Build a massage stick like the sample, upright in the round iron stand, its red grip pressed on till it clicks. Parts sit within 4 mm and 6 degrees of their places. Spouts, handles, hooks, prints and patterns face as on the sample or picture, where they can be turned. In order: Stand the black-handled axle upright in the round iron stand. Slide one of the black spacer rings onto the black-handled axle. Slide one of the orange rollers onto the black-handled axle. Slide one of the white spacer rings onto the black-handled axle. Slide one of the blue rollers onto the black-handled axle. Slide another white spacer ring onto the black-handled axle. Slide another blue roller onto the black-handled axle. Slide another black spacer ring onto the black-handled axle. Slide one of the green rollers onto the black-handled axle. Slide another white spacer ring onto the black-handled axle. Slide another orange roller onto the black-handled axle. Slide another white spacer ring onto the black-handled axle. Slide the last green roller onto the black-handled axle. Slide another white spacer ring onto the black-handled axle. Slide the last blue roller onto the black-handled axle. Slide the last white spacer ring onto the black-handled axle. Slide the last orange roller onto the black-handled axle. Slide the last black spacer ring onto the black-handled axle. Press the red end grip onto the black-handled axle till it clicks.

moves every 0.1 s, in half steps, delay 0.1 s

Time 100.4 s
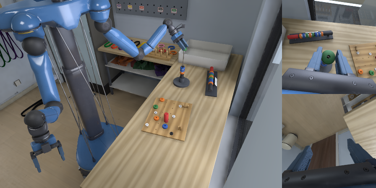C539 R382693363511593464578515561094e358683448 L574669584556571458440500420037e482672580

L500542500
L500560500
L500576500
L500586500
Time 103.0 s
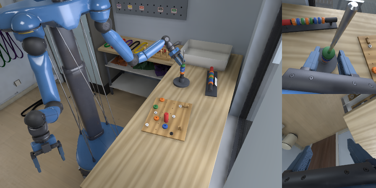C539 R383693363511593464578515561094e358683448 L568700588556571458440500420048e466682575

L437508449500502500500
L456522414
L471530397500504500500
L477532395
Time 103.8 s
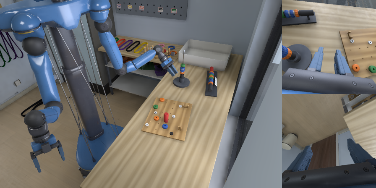C539 R383693363511593464578515561094e358683448 L551710551555571456437500422032e443691558

L487534397498504501500
L488534396498504501500
L490534397
L488536399500504500500
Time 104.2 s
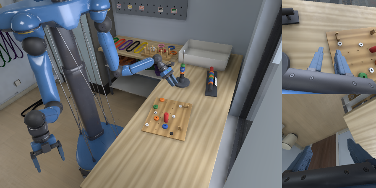C539 R382693363511593464578515561094e358683448 L548718528554571455436500424032e438692555

L488536399
L488538399499504498500
L490540397
L491540399500502500500
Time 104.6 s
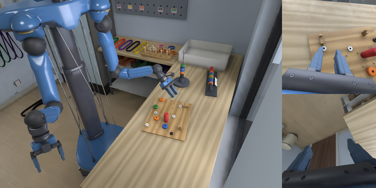C539 R382693363511593464578515561094e358683448 L546725508553571453434500425032e437692553

L492540403500502500500
L490540410
L490536429498502501500
L493526453
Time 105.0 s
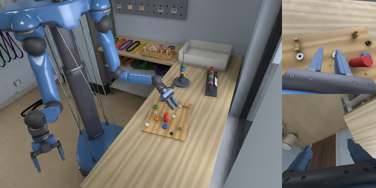C539 R382693363511593464578515561094e358683448 L543735484552571453433500426032e442691549

L497512479
L500502494
hold
hold
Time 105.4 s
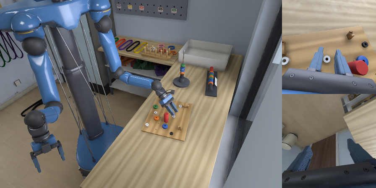C539 R382693363511593464578515561094e358683448 L542738480552571452432500426032e443691548

hold
hold
L498514501
L498528501
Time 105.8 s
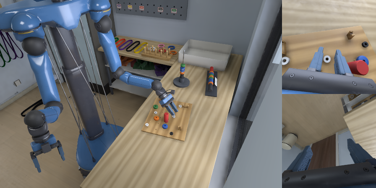C539 R382693363511593464578515561094e358683448 L542739480552571452432500426032e443691548

L498530501
L500524500
L500518500
L500510500
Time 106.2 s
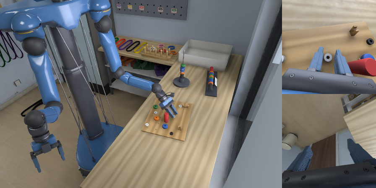C539 R382693363511593464578515561094e358683448 L542745480552571452432500426032e443691547

hold
hold
L498500501500500500468
hold
hold
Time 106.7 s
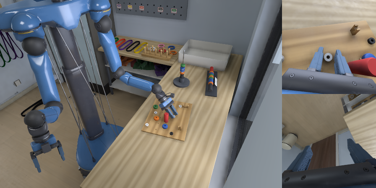C539 R382693363511593464578515561094e358683448 L542746480552571452432500426032e443691547

hold
hold
hold
hold
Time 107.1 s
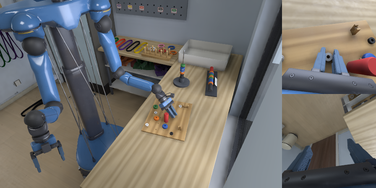C539 R382693363511593464578515561094e358683448 L542746480552571452432500426020e443691547

hold
L501474502
L502446506
L504426526
L507418550500498500500
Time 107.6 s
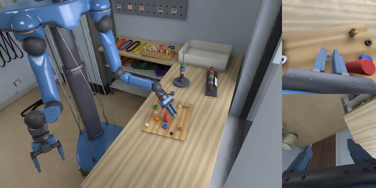C539 R383693363511593464578515561094e358683448 L543740481552571452432500426020e442691548

L510418566
L511424573500498500500
L513428579
L516432582500498500500
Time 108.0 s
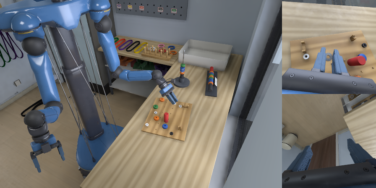C539 R382693363511593464578515561094e358683448 L545720496553571453433500425020e440692551

L514436583500496500500
L516436585
L517438586502498499500
L518440588500498500500
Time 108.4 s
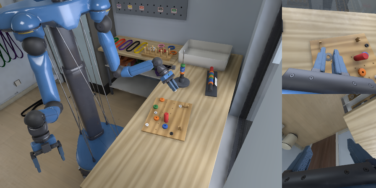C539 R382693363511593464578515561094e358683448 L547707513553571453435500424020e441691553

L517440589500496500500
L517442589
L520444589500496500500
L520444589
